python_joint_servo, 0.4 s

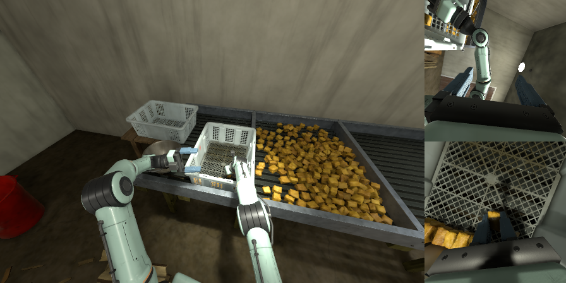R joints -36 75 -39 46 32 45 151, 608 111 47, 35 26 -90, 59 -81 0, 23. L joints 29 25 -3 93 73 98 150, 426 236 313, 28 -96 10, 14 15 98, 94. Torso joints 334. Camera 35 27 809, 71 24 -66, 33 -95 0
right.servo_j([-0.633, 1.311, -0.676, 0.800, 0.553, 0.780, 2.637])
right.gripper.move(0.023)
left.servo_j([0.505, 0.430, -0.047, 1.615, 1.274, 1.715, 2.621])
left.gripper.move(0.094)
torso.move(0.334)

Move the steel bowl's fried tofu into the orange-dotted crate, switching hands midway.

right.servo_j([-0.618, 1.341, -0.671, 0.773, 0.556, 0.770, 2.639])
